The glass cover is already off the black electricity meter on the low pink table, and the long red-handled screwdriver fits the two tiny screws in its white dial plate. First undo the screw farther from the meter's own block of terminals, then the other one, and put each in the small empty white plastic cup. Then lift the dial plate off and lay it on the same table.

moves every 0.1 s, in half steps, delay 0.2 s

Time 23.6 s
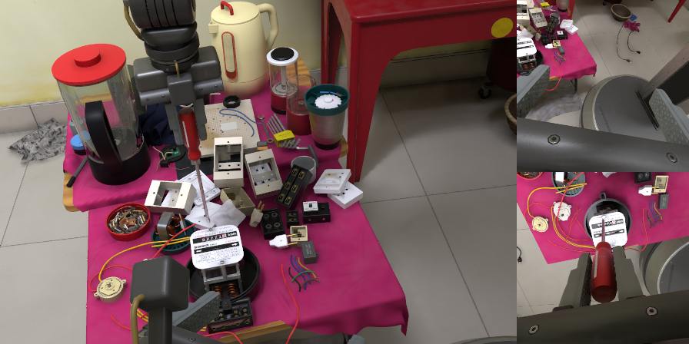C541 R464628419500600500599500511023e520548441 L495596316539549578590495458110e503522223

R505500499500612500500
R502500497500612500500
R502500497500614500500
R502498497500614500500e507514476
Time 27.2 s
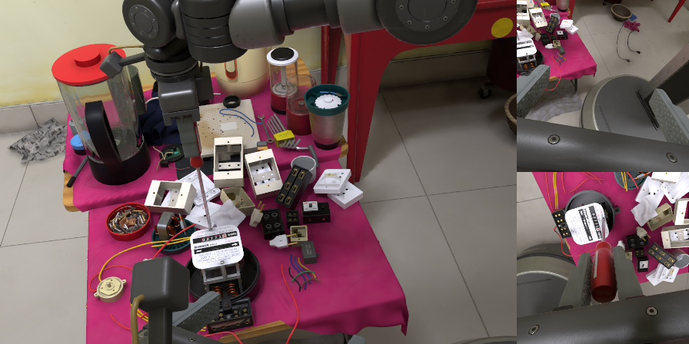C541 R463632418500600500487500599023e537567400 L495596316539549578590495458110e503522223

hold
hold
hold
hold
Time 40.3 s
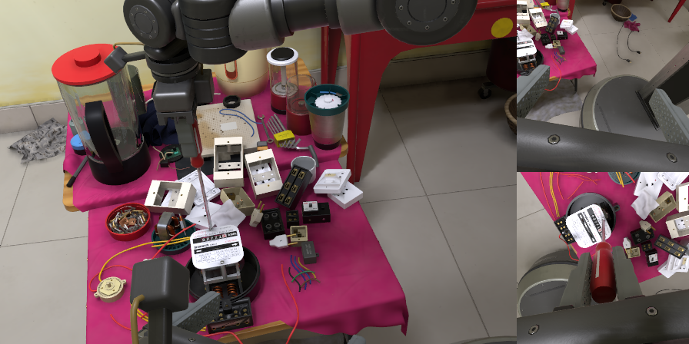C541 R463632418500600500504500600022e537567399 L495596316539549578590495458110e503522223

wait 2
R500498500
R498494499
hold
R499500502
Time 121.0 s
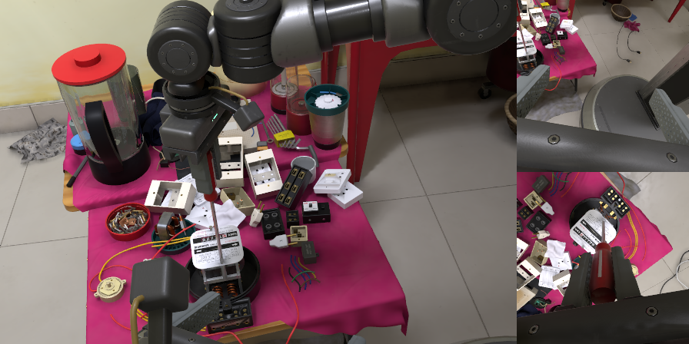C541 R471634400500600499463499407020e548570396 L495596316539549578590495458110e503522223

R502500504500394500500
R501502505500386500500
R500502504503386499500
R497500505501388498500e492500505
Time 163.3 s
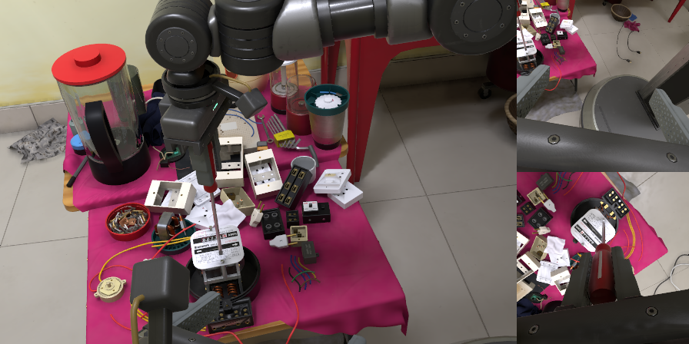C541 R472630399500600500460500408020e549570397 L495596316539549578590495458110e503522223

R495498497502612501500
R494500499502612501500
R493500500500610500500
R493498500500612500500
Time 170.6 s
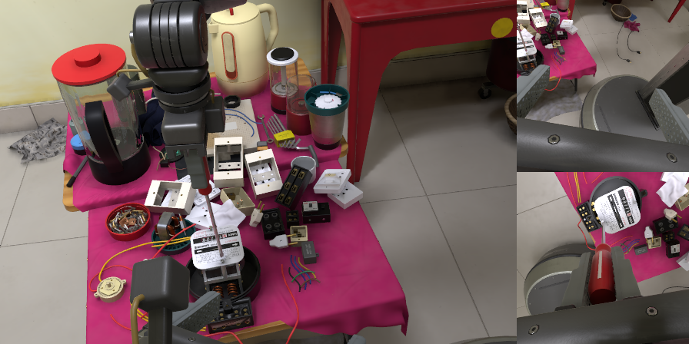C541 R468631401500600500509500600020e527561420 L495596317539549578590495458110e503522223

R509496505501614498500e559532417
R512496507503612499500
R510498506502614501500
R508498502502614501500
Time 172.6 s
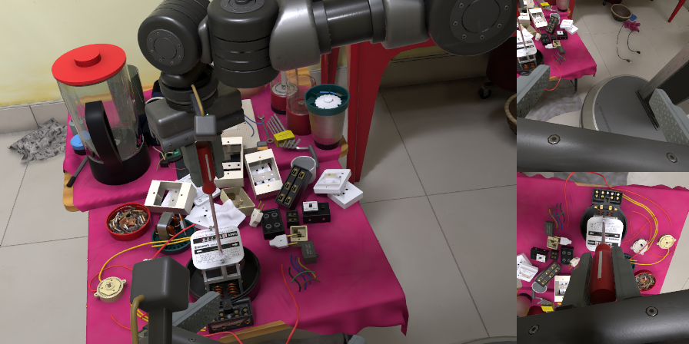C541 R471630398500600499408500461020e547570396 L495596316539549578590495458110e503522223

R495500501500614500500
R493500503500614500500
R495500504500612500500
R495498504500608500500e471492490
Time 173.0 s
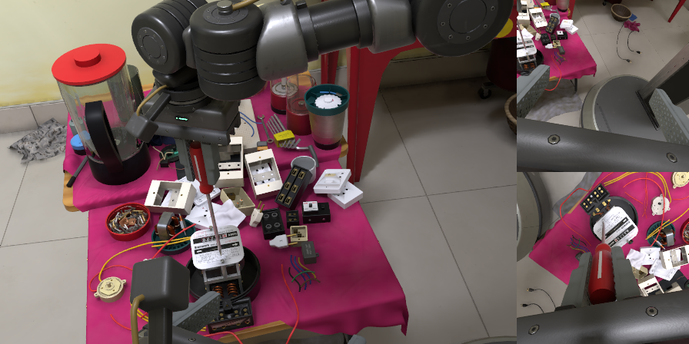C541 R469630399499600500410500543020e542569395 L495596316539549578590495458110e503522223

R497498505501598498500
R499500506501582498500e479494492
R500500504500558500500e493498496
R501498503500536500500
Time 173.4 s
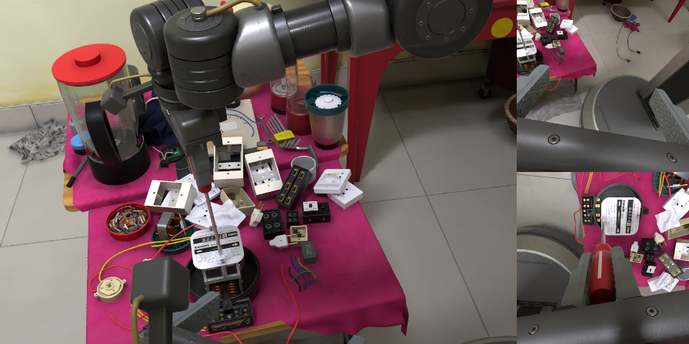C541 R468630399500600500469500595020e536567392 L495596316539549578590495458110e503522223

R502500501500516500500e503500502
R500500500
hold
hold
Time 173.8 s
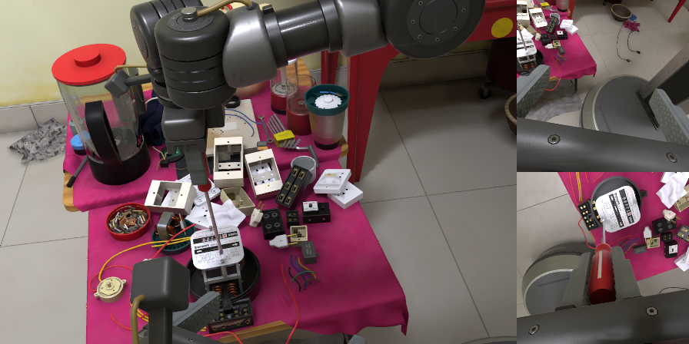C541 R468630400500600500499500600020e535567391 L495596316539549578590495458110e503522223

R499506502500526500500
R498512503500546500500e487494471
R499514502500534500500e494498478
R499510502e503500490
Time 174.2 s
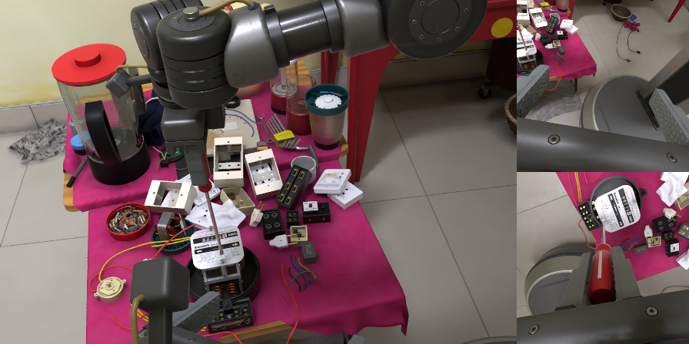C541 R468631400500600500506500600020e534566390 L495596316539549578590495458110e503522223

R500508500500502500500e504500493
R500508500e502500492
Re501500494
hold
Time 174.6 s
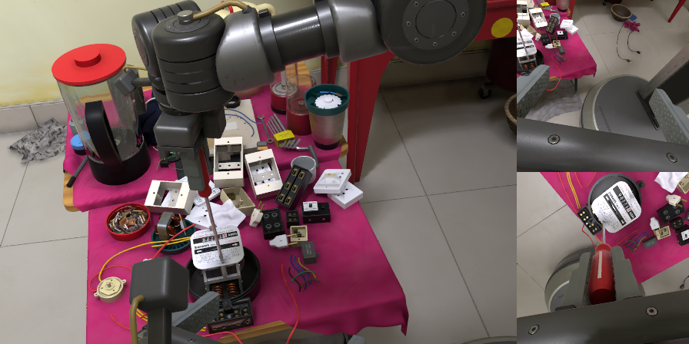C541 R468633401500600500522500598020e534566387 L495596316539549578590495458110e503522223

hold
hold
hold
hold
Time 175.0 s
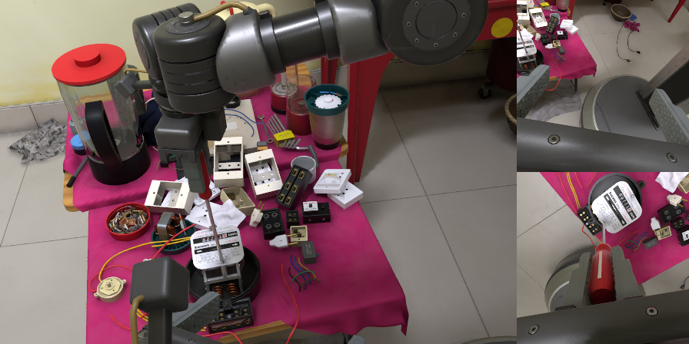C541 R468634401500600500522500598020e534566386 L495596316539549578590495458110e503522223

R500500500e484494484
Re475490471
Re476488469
R501500498500470500500
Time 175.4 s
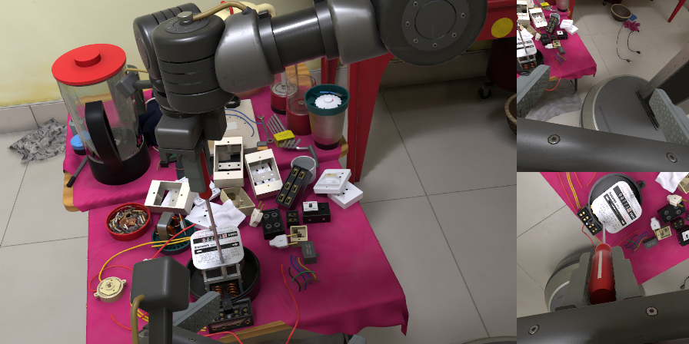C541 R468634401500600500522500598020e533565384 L496596317539549578590495458110e503522223

R500500496500424500500
R501500494500394500500
R502500492500384500500
R504500493500384500500
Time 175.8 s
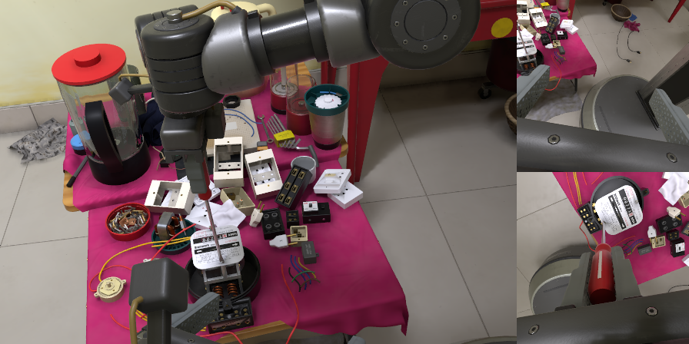C541 R468634400500600500496500600020e532565383 L495596316539549578590495458110e503522223

R506502494500384500500
R508502495500384500500
R508500498499386502500
R508500498499384502500
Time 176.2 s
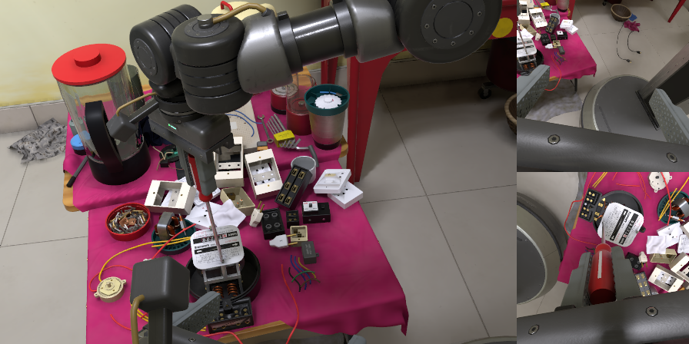C541 R468634398500600500421500561020e539568390 L495596316539549578590495458110e503522223

R509500501500386500500
R508500502500386500500
R508500502500384500500
R507500504500384500500
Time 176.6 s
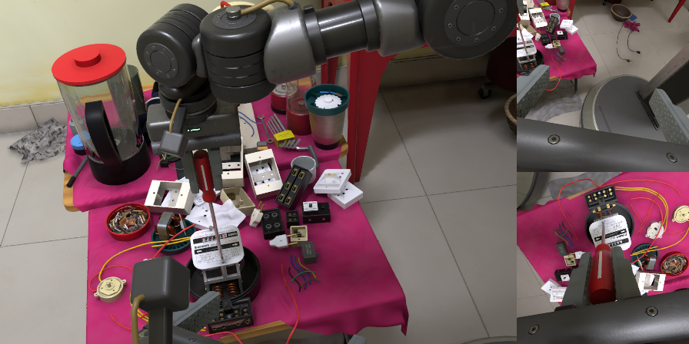C541 R470634398500600500402500480020e546569394 L495596316539549578590495458110e503522223

R505500508498386499500
R505500508500384500500
R503500507500386500500
R502500508500386500500
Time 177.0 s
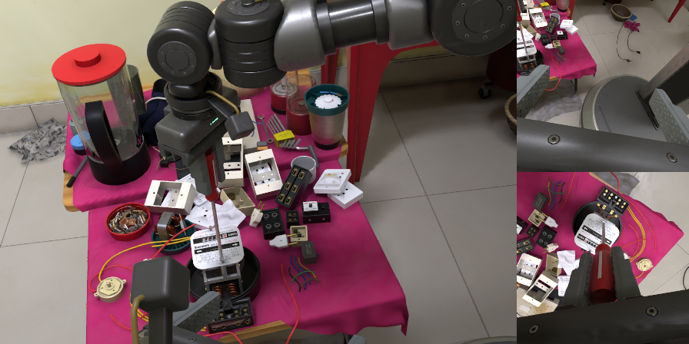C541 R472634399500600500452500412020e549570396 L495596316539549578590495458110e503522223

R499500509500386500500
R497500510500384500500
R494500506500384500500
R494500506500384500500
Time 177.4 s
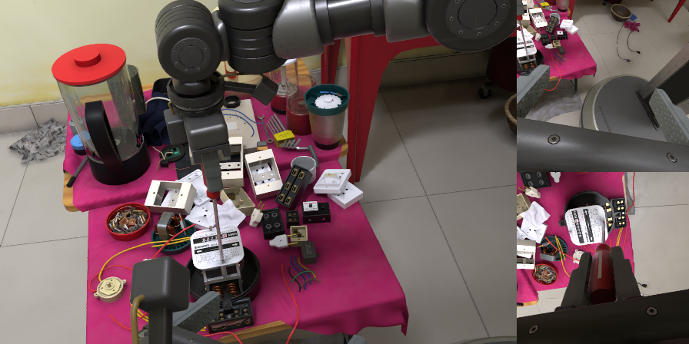C541 R472634401500600500535500406020e549570399 L495596316539549578590495458110e503522223

R492500505500386500500
R492500502500386500500
R493500500500384500500
R491500499500386500500
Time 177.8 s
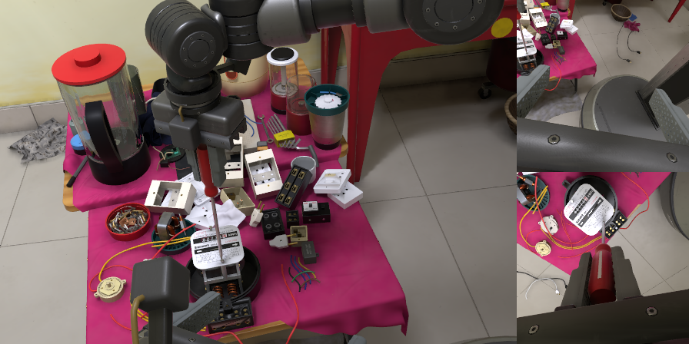C541 R471634402500600500594500467020e544569402 L495596316539549578590495458110e503522223

R492500498500386500500
R493500496500384500500
R494500494500386500500
R494500494500386500500
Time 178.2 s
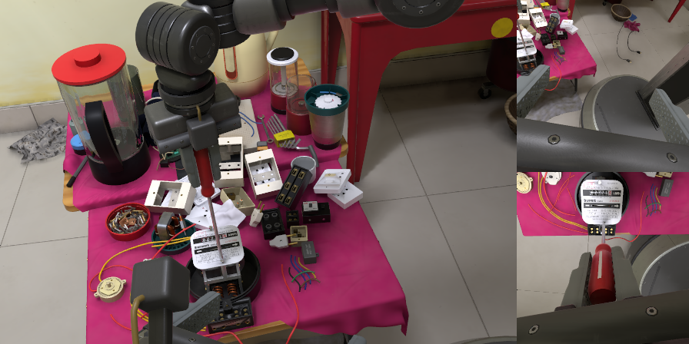C541 R469634402499600500586500551020e537566410 L495596316539549578590495458110e503522223

R497500493501388498500
R499500495501406498500
R500500496500434500500
R499500497500464500500
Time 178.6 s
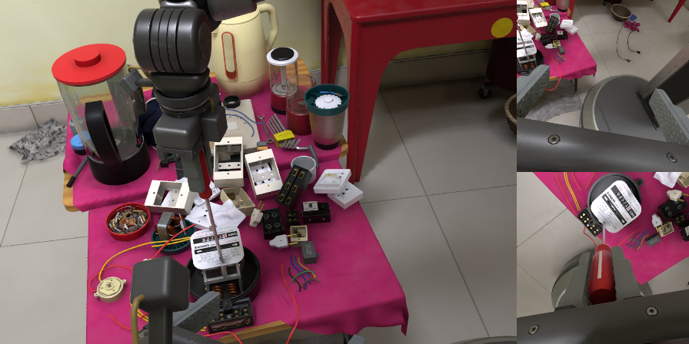C541 R468634400500600500518500598020e528561421 L495596316539549578590495458110e503522223

R498498499500486500500
R498494499
R498488499e502504492
R500486500500530500500e507510481
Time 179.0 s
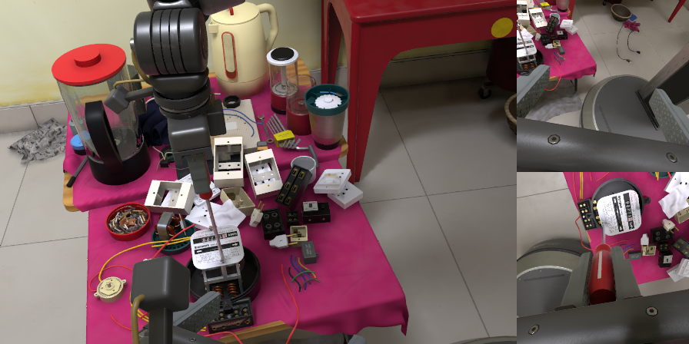C541 R468634400500600500485500599020e525559424 L495596316539549578590495458110e503522223

R502488504500576500500e514516469
R500490507500606500500e520520458
R500492507500612500500e532528428
R504494505502614501500e546534411
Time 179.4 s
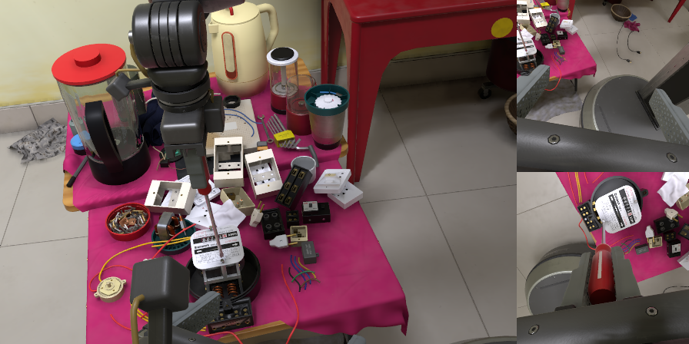C541 R468631400500600500512500599020e527561421 L495596316539549578590495458110e503522223

R511496504503616499500
R511498504503616499500
R509498505500614500500
R508500502500616500500
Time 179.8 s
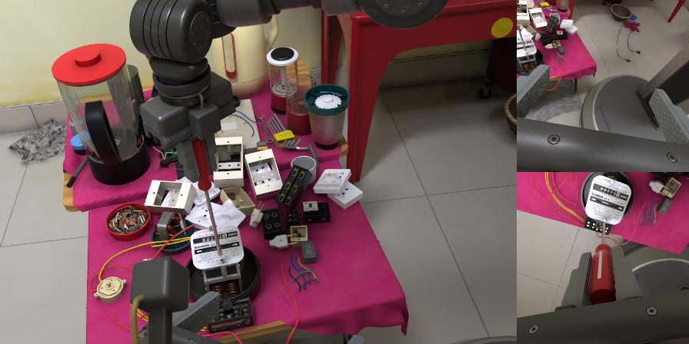C541 R469630402500600500582500557020e534566405 L495596316539549578590495458110e503522223

R507500500502614501500
R508500495502614501500
R506498494500612500500
R506498494500614500500
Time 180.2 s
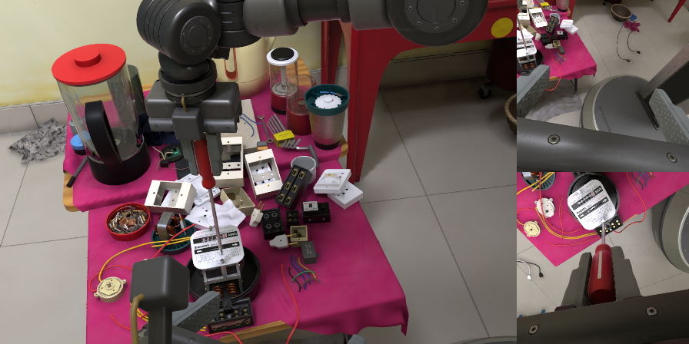C541 R471630402500600500597500474020e542569400 L495596317539549578590495458110e503522223

R504500493502612501500
R504500493502612501500
R501498494499612502500
R501500491499614502500
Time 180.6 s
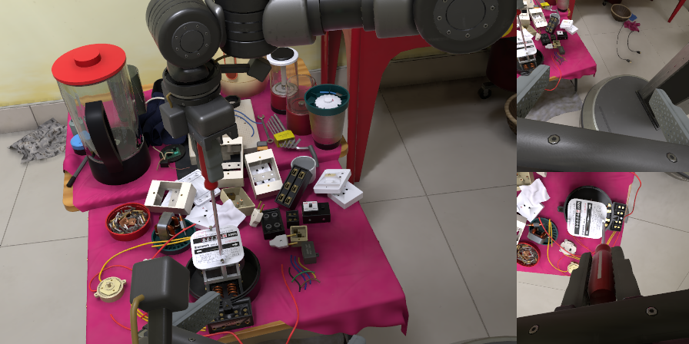C541 R472630401500600500544500410020e547570397 L495596316539549578590495458110e503522223

R498500492500614500500
R495500492500614500500
R494498494500614500500
R493498496500612500500
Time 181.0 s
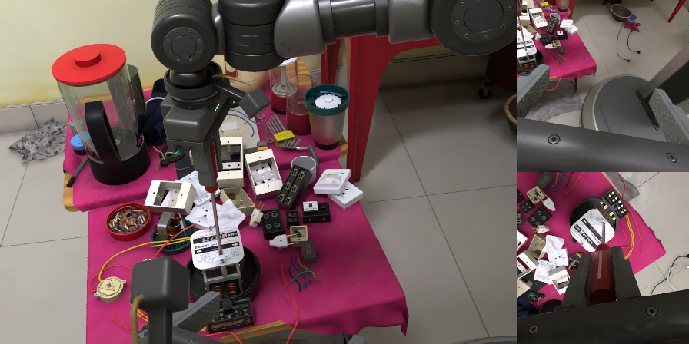C541 R472630399500600500461500408020e550570397 L495596316539549578590495458110e503522223

R493498496500614500500
R492500498500614500500
R493500500500612500500
R492500502500614500500
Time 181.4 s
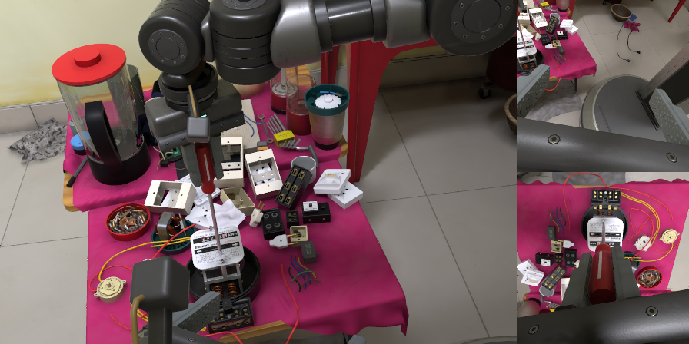C541 R470630398500600500405500469020e547570396 L495596316539549578590495458110e503522223

R493500503500616500500
R492498505501616498500
R494498506501614498500
R496500507500604500500
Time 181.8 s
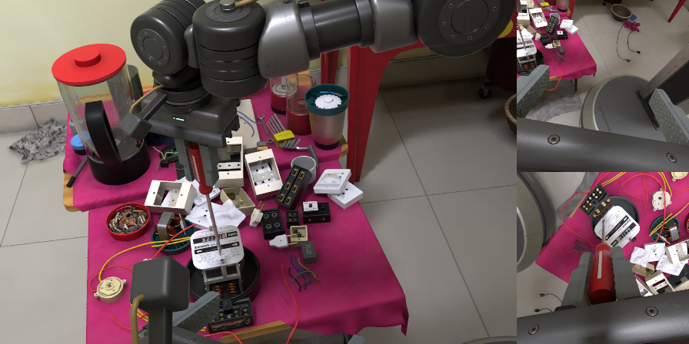C541 R469630398499600499414500551020e543569395 L495596316539549578590495458110e503522223

R499500506500594500500
R500498504503570499500
R500498504503546499500
R501500503500524500500
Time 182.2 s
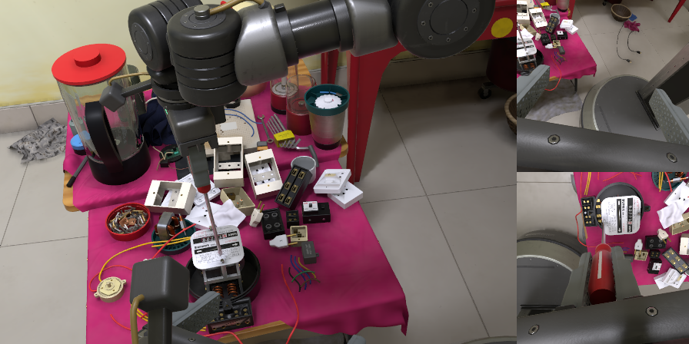C541 R468630400500600499476500597020e537567392 L495596316539549578590495458110e503522223

hold
R500500500
R500500500500500500500
hold
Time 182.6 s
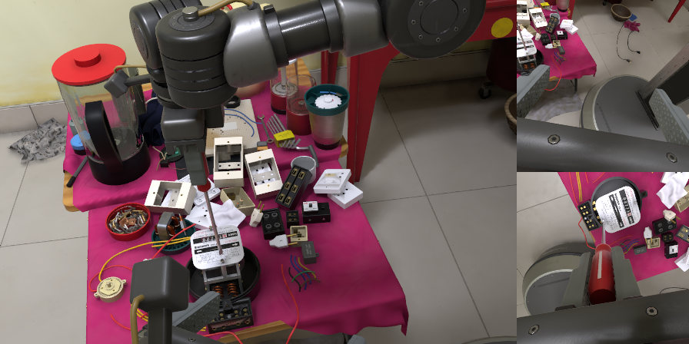C541 R468630400500600500499500600020e535567391 L495596316539549578590495458110e503522223

R501504498500482500500
R500510496500452500500
R500512496500452500500
R501510498500476500500
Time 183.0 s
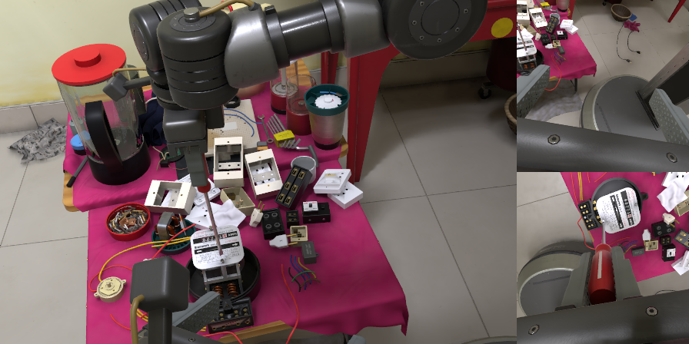C541 R468631400500600500489500599020e535567391 L495596316539549578590495458110e503522223

R500510500
R500510500
hold
hold
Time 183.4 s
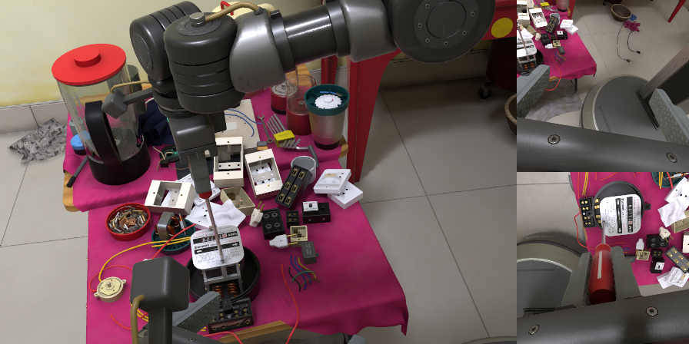C541 R468633400500600500472500596020e536567389 L495596316539549578590495458110e503522223

hold
R502498501
R501496503
hold
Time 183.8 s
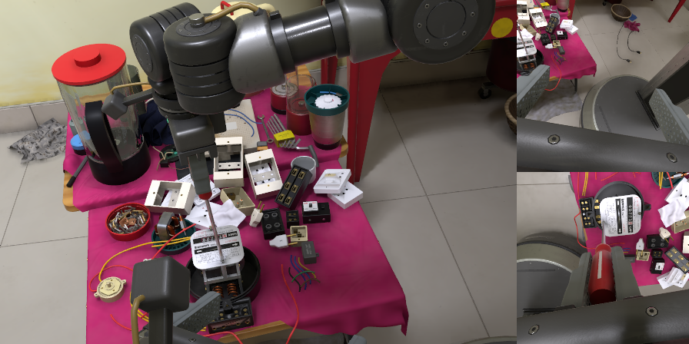C541 R468633399500600500472500596020e536567389 L495596316539549578590495458110e503522223

hold
R500502500
R500506500
hold
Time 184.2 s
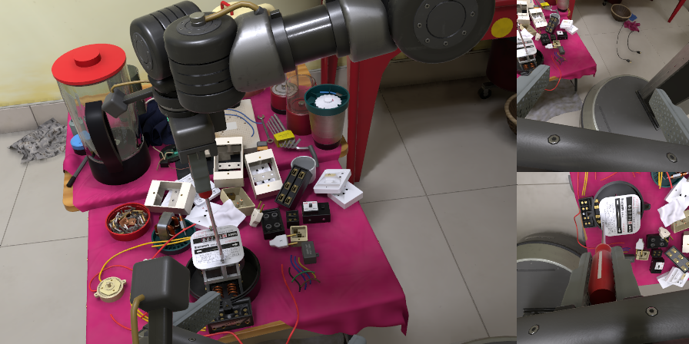C541 R468633400500600500472500596020e536567389 L495596316539549578590495458110e503522223

hold
hold
hold
hold
